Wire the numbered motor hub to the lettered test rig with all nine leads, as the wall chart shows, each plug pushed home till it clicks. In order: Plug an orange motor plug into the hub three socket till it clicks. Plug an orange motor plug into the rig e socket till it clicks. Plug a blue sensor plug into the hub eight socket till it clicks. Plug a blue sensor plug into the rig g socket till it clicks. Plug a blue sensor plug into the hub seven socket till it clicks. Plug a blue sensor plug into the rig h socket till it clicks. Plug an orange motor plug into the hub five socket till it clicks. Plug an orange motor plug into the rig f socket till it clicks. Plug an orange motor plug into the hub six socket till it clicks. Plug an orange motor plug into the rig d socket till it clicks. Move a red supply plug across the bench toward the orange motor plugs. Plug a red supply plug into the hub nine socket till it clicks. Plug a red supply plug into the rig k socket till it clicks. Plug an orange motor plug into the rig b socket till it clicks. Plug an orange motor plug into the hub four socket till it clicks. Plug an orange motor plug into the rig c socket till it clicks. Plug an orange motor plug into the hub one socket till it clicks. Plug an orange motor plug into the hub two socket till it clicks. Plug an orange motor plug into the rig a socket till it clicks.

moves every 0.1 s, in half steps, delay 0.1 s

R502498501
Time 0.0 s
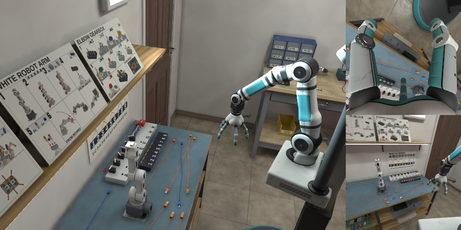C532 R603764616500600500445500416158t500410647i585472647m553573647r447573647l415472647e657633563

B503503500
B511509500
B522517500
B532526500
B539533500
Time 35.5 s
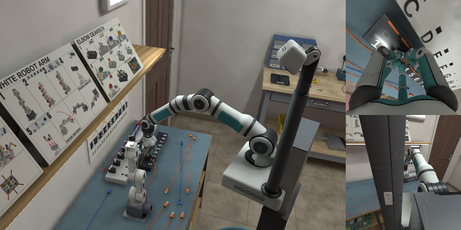C532 R478809618502600505528495596017t500484644i513496643m513512645r488511645l487496643e549686577

hold
hold
hold
hold
R504498501
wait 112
R504480501499494502500
R507464505500488500500
R511460511500480500500
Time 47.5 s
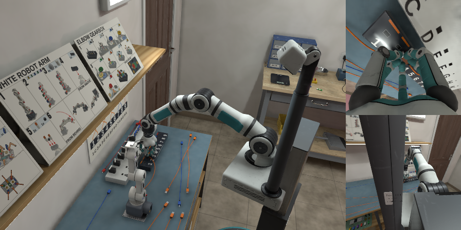C532 R478807619501600505525495597017t500484644i513496643m513512645r488511645l487496643e550683577

R513468516498472499500
R516474519497468497500
R517478522497464497500
R517482522499462497500
R519486522499464497500
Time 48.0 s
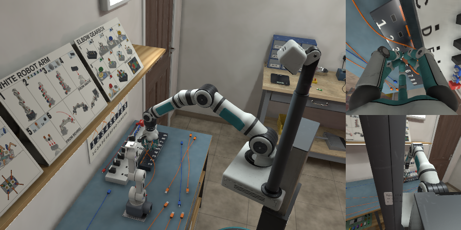C532 R481800623502600504496496600017t500484644i513496643m513512645r488511645l487496643e553679578

R519488522499464497500
R521488523499462497500
R521488523499462497500
R521490523499464497500
R523492524499464497500
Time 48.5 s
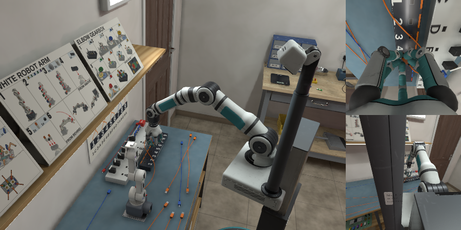C532 R486797629503600504461498592017t500484644i513496643m513512645r488511645l487496643e556677581

R522492526499462497500
R522492526499462497500
R522494526499464497500
R522494526499464497500
R522494526499462497500
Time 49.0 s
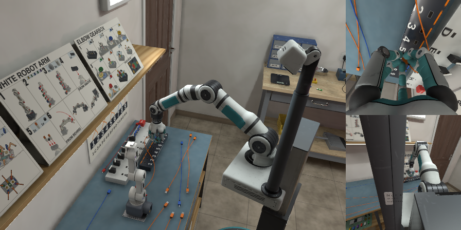C532 R492795636504600504432500573017t500484644i513496643m513512645r488511645l487496643e559676584

R524496526499462497500
R525498525499464497500
R523498524501464496500
R522496526501462496500
R522496526499462497500
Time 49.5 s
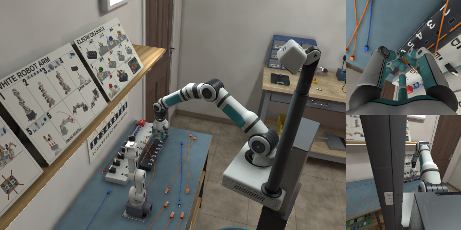C532 R498795643506600505410503544017t500484644i513496643m513512645r488511645l487496643e561676587

R522498526499464497500
R525500525499464497500
R525500525499464497500
R522500526499462497500
R522500526499462497500
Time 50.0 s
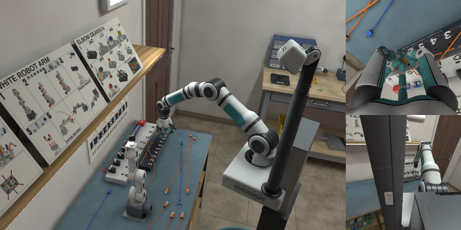C532 R504795651506600506400506506017t500484644i513496643m513512645r488511645l487496643e564677591

R523500524499464497500
R523500524499464497500
R523502524499462497500
R523504524501462498500
R523504524501464498500
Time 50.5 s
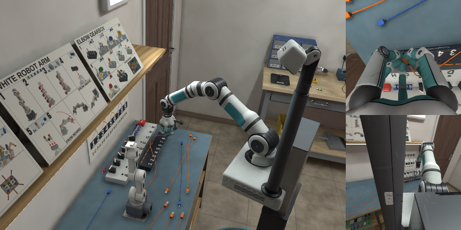C532 R509796657506600507404508474017t500484644i513496643m513512645r488511645l487496643e566677594

R523504524500464496500
R524506522500462496500
R522508521499462497500
R522506521499464497500
R520508521499464497500
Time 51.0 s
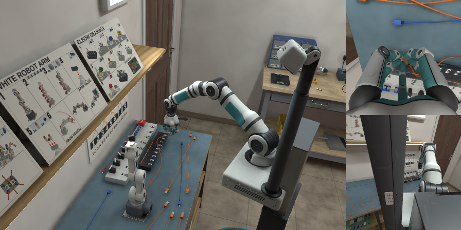C532 R515798664507599508419510442017t500484644i513496643m513512645r488511645l487496643e568679597

R520510521499462497500
R520510521499462497500
R519512518500464500500
R519516518500464500500
R518524515499466497500
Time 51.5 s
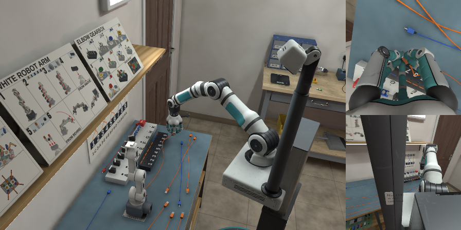C532 R520802669505599509444511418017t500484644i513496643m513512645r488511645l487496643e571681600

R514530514499470497500
R512538509500478500500
R507542503500488500500
R504540501
R500536500
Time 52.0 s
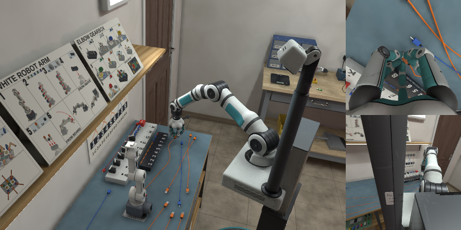C532 R523812672505599509463510408017t500484644i513496643m513512645r488511645l487496643e570688603

R503532499
R501526498
R501514498t500496501i504499502m498502499r502503500l496498502
R501504498t500490502i511496503m502508501r497509501l489496503
Rt500486503i515495504m505512502r494513502l485495504
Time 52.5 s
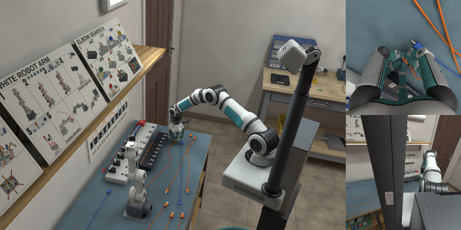C532 R522819672505599509462510408019t500482645i515495643m513514645r488512645l485495643e569692604

R503498499t500489502i513496503m506511502r493513502l487496503
Rr495508501
Rm502503500l496499500
Rr500501500
hold
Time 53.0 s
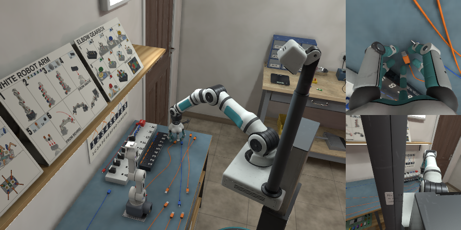C532 R522819672505599509462511408046t500469647i529491647m518525647r482525646l471491646e569692604

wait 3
R501496498
R501484498
R503474499504498500500
R503476497513498494500
R502488494521500491500
R502492494528502489500
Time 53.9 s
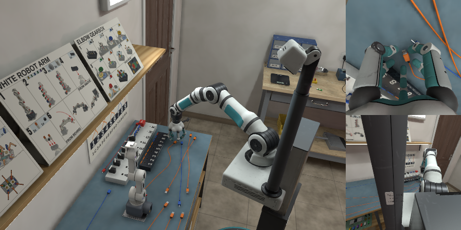C532 R523815672508598518464520409046t500469647i529491647m518525647r482525646l470491646e568687601

R503492493530500488500
R503492493531500486500
R503492493533500487500
R502494494533500487500
R502494494533500487500
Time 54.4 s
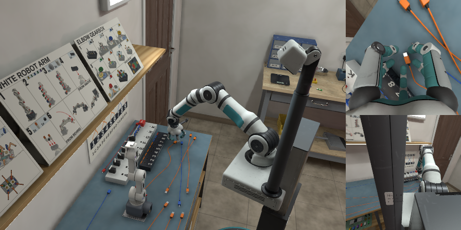C532 R524813671518588543467547418046t500469647i529491647m518525647r482525646l470491646e563684595

R504494495528500487500
R503494497525500490500
R503496497520500493500
R501496496513500494500
hold
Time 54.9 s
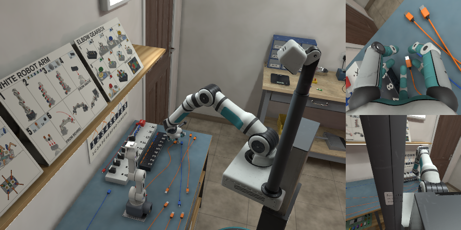C532 R524812671526574562473567431046t500469647i529491647m518525647r482525646l470491646e558686591

R502498501502500501500
R502498501502500501500
hold
hold
R496510499500504500500
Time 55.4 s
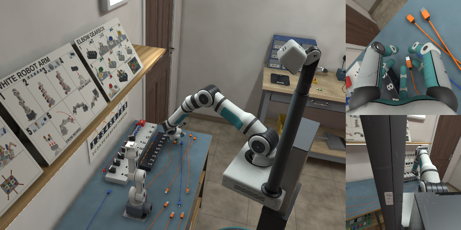C532 R524811671526573563473568432046t500469647i529491647m518525647r482525646l470491646e558687591

R492522499499506502500
R494524498
R498520499500502500500t500503500i498501500m499498500r501499500l501500500
R501514498t500506500i494502500m497496500r503496500l505501500
R501506496t500509500i491503500m495493500r505493500l508502500
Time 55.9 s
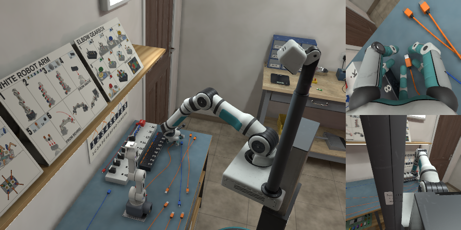C532 R523817671528573562470568433044t500471647i528491647m518525647r482525646l471491646e556693591

R500502496t500511500i489503500m494491500r506491500l510503500
R500502496t500511500i489503500m493490500r507490500l511504500
R501502496t500506500i494502500m496495500r505493500l510503500
R501502496t500504499i495502499m495495499l505502499
R501504496t500502499i497501498m497497498r502499499
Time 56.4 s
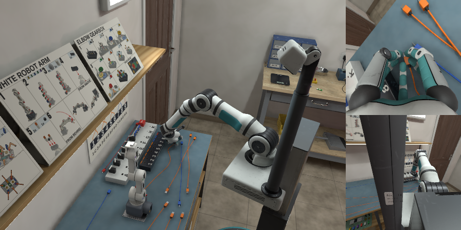C532 R522818670528573562470568433019t500484647i516495647m512515648r488513647l484495647e555693591

R501504498t500505497i493502496m494494496r505496496l504502497
R499502497t500505497i492502496m493494495r506496496l505502497
R500502496i494502497
R501502496
R501502496t500500501i500499500m495499498r504501499l499500500
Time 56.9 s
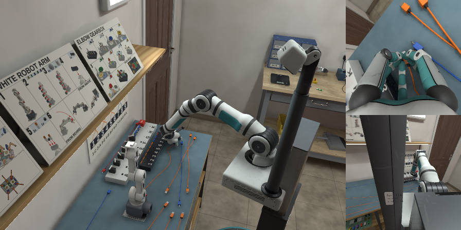C532 R522819669528573562470568433012t500489644i510497644m512510646r488509645l488496644e555694590

Ri500499500
R501498498i500500499
R503486499i499501500m495500499l500501500
R503474499
R502460501
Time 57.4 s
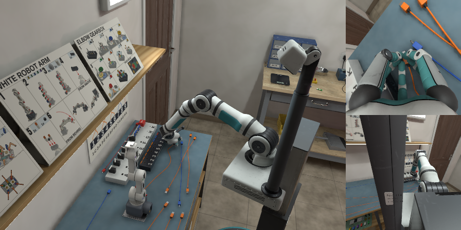C532 R521818669528573562470568433013t500488646i511497645m512511646r488510645l487495645e555692590

R502454501t500503498i496501497m493496496r507498497l504501498
R502460501i496501497
R503472499t500500499i499500499m495498498r504500499l501500500
R503484499t500499500l499500500
R502492501
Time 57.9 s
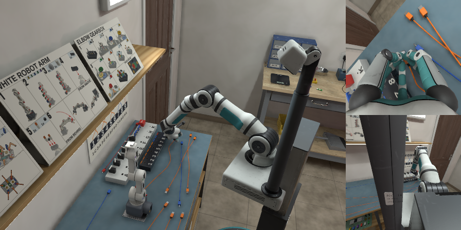C532 R521808668528573562470568433013t500488645i510497644m512511646r488510645l488496645e557685588

hold
hold
hold
R503514499500498500500
R505528498
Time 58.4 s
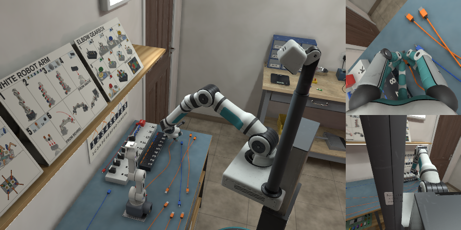C532 R521808669528573562470568433014t500488645i511497644m512512646r488510645l487495644e557686589

R505538498500496500500
R504540500
R505536498501496503500
R505526498
R504512500500498500500t500496501i504498501m498502499r502503500l496499501
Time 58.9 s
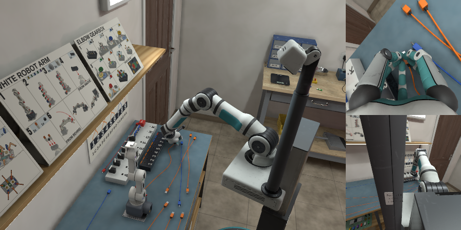C532 R522819668525573563472568432013t500488645i511497644m512511646r487510645l487495644e555692590

R504502501t500487502i513496502m503509500r497510501l489497502
R505498504t500483501i518494502m506514501r494514502l485496502
R505496504t500486500m507514501r493515502l487496501
R504494501t500492500m506511501r494515502
R503492503m503504500r498507500
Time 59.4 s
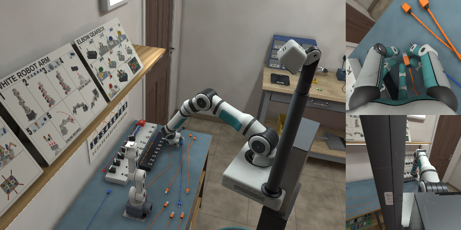C532 R523819669526573563473568432044t500470646i528491646m518524646r481524646l472491646e556692591

R503492503m501501500r500502500
R503492503r501499500
R503492503
R503492503
R504492501
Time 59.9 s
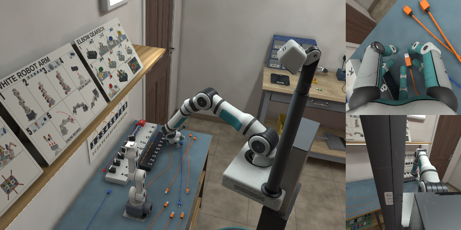C532 R523817670526573563473568432046t500469647i529490647m519525646r481525646l471491646e556691591

R504492501
hold
hold
R502498501
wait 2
R503498499500506500500
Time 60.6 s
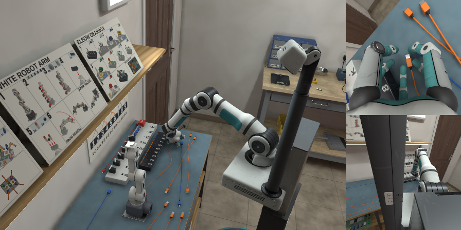C532 R523816670526573563473568432046t500469647i529490647m519525646r482525646l471491646e557690591

R501498498500510500500
R501500498500514500500
R503500499500516500500
R503500499499518502500
R503500499499518502500
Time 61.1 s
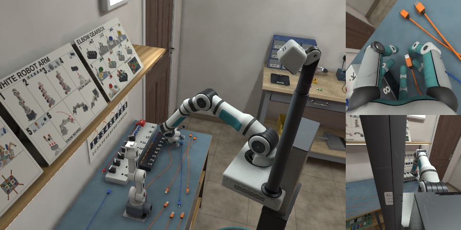C532 R524817670533573559464568436046t500469647i529490647m519525646r482525646l471491646e555694591

R503502499500516500500
R503502499500514500500
R503506499500512500500
R502508501t500502500i499501500m499499500r501499500l501500500
R501508498500502500500t500505500i495502500m497496500r503496500l504501500
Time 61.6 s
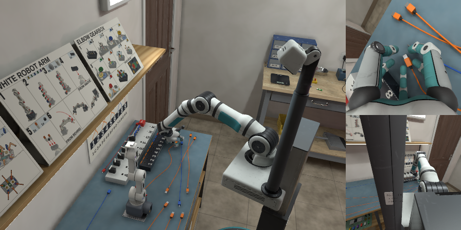C532 R524818669540573555457568441046t500469647i529490647m519525646r482525646l471490646e554698592

R501506496t500508500i492503500m495494500r505494500l507502500
R501504496t500510500i490503500m494492500r506492500l510503500
R501502498t500511500i489503500m493491500r507491500l511504500
R499502497t500505500i495502500m495493500r503495500l511504500
R499502497t500505500i494502500m500502500r499502500l505502500
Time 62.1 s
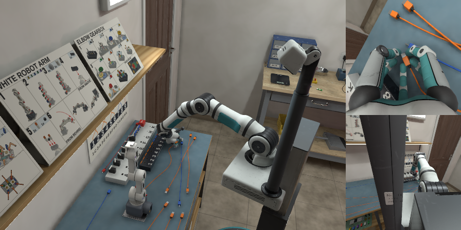C532 R523820669540573555457568441024t500483647i517494647m514516648r486516648l482494647e554700591

R499502497t500502500i498501500m499502499r501502499
R500500496t500504498i495502497m494496497r506495497l503501497
R500502496t500504497i493502495m492493496r508492496l506502496
R499502497i494502496
R499502497t500502499
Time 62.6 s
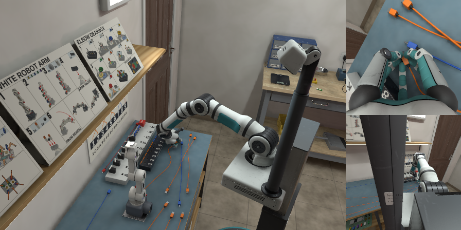C532 R523821668540573555457568441017t500487645i511497644m513513646r486512646l488496644e553700591

R500502496m493497497
Rt500499501i501499501m495500499r505500499l498499501
R503496499
R502484501
R502472501t500501500i499500500m494498498r507499498l501500500
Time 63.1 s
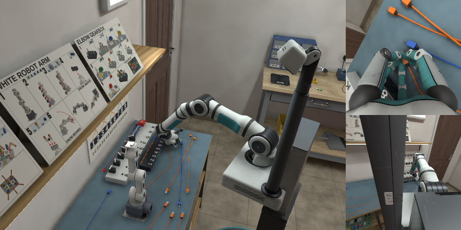C532 R522820668540573555457568441016t500487645i511496644m513512646r486511646l488496644e553700591

R503460499t500502499i497501499m493497497r508497497l503501499
R503456499i497501498l503501498
R502460501
R502472501t500499500i501499500m495500499r505501499l498500500
R502484501i502499501
